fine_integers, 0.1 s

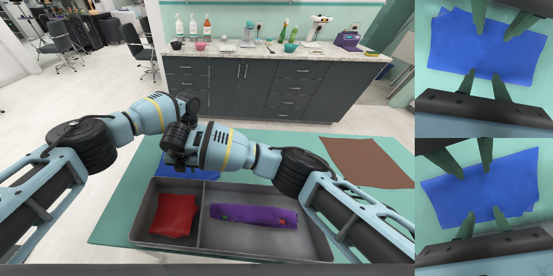R 489 80 858, 18 -2 -98, -11 -99 0, 41. L 579 72 857, -22 1 -98, 10 99 -1, 39. Base. Head 0 46. Camera 178 0 1348, 70 0 -72, 0 -100 0
48856,8032,85810,31179,-1669,2802,4121,57875,7161,85674,-1485,-29157,-31,3866,0,0,0,-8,8007

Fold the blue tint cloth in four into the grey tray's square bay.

48855,7832,85010,31180,-1652,2803,4120,57785,7050,84871,-1473,-29065,-154,3865,-1,-2,0,-11,8007
